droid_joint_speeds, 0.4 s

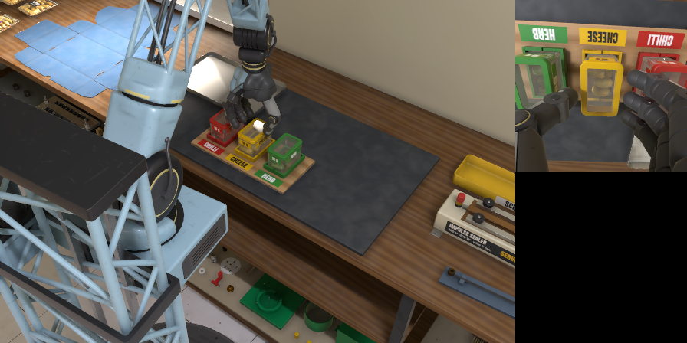R joints 0 31 8 125 -10 24 -67, 580 68 116, 1 0 -100, 12 99 0, 59, tips 0 -42 176, 30 40 178, 0 40 178, -30 40 178. Torso joints 488. Base. Camera -445 -563 1119, 61 37 -70, 52 -86 0

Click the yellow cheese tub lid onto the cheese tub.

[0.00, -0.02, 0.01, 0.00, 0.00, 0.01, 0.00, 0.67, 0.000, 0.004, 0.000, 0.000, -0.005, 0.001, 0.000, -0.006, 0.000, 0.000, -0.006, 0.000, 0.000, 0.000, 0.000, 0.000]
